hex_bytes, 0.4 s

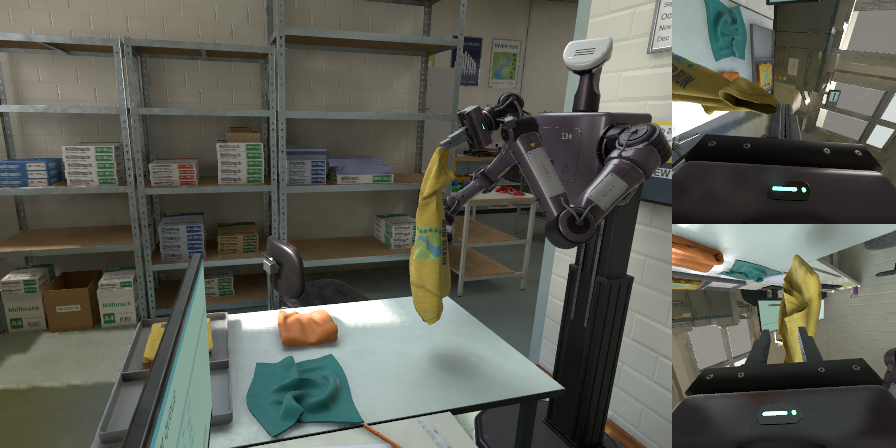R 321 410 1356, -40 26 -88, 91 1 -41, 40. L 295 65 1159, -85 47 -23, -46 -88 -12, 0. Base. Camera 662, 0 24 97, 100 -2 0

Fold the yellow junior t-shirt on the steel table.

7BAA469BCAC97988C4A3D800800800800800800FE7800800800
